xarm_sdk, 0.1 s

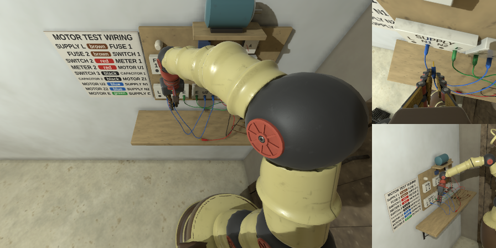R 566 229 203, 22 2 -98, 20 -98 2, 12. Base. Camera 49 191 742, 59 -3 -81, -4 -100 0
arm.set_servo_cartesian([565.5, 228.9, 202.8, 178.6, -12.4, 12.1])
arm.set_gripper_position(74)
base.move(0.0, 0.0, 0.0)

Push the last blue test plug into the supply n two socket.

arm.set_servo_cartesian([578.7, 225.6, 195.9, 179.5, -14.1, 3.2])
arm.set_gripper_position(0)
